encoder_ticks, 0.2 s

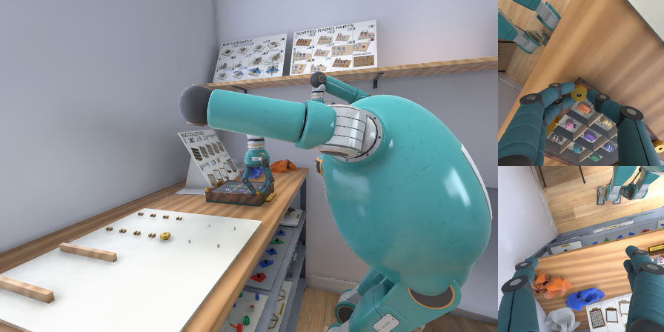R joints 143 116 -83 129 124 -110 -42, 291 -359 245, 0 0 -100, 0 100 0, 126, tips 0 -75 146, 12 74 147, -12 74 147. L joints 116 58 -82 126 -81 80 138, 375 80 60, 0 0 -100, 70 71 0, 15, tips 0 16 144, 12 -17 146, -12 -16 146. Torso joints 414. Base. Camera -43 822 299, 51 -84 -17, -86 -52 -3
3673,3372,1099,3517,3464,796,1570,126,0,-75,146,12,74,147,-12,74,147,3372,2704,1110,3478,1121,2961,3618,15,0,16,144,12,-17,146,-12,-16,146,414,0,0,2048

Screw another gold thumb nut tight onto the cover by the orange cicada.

3674,3372,1100,3518,3465,795,1572,126,0,-75,146,12,74,147,-12,74,147,3355,2700,1131,3480,1111,2978,3316,0,0,-12,128,12,8,135,-12,8,135,414,0,0,2048
